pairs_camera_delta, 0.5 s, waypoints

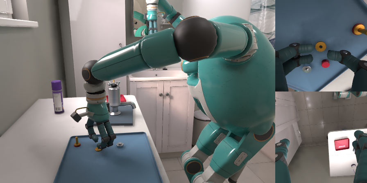R 82 -311 1249, 0 96 28, 9 27 -96, 126, tips 0 -75 146, 12 74 147, -12 74 147. L -123 169 692, 0 96 28, -66 -21 72, 24, tips 0 19 128, 12 -21 129, -12 -22 129. Base. Camera 374, 0 -96 -28

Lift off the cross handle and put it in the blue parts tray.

R: position x=+0 y=+0 z=+0 | L: position x=+11 y=-159 z=+103 rotation rx=+0.2 ry=+18.8 rz=+5.6 grip=+21 thumb thumb_x=+0 thumb_y=+13 thumb_z=+2 index index_x=+0 index_y=-9 index_z=+1 middle middle_x=+0 middle_y=-8 middle_z=+1
